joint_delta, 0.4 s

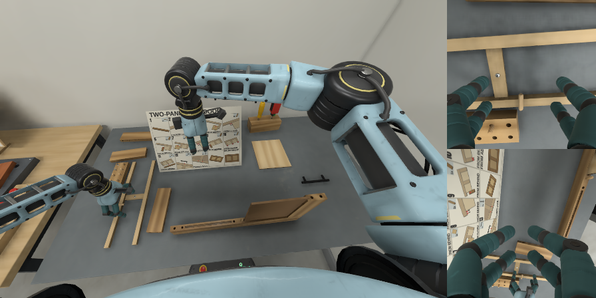R joints 102 8 -95 83 -78 88 65, 451 42 293, 0 0 -100, -99 -17 0, 15, tips 19 -15 131, 19 16 131, -19 16 131, -19 -15 131. L joints 45 78 -75 106 -108 65 -154, 386 382 48, 0 0 -100, -100 8 0, 83, tips 19 51 132, 19 -48 132, -19 -48 131, -19 48 131. Torso joints 773. Base. Camera 129 -6 668, 62 -7 -78, -10 -99 0

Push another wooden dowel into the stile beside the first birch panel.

Rt500500500i500500500m500500500r500500500 L500500500500500500500529t500512500i500485500m500485500r500515500 B500500500
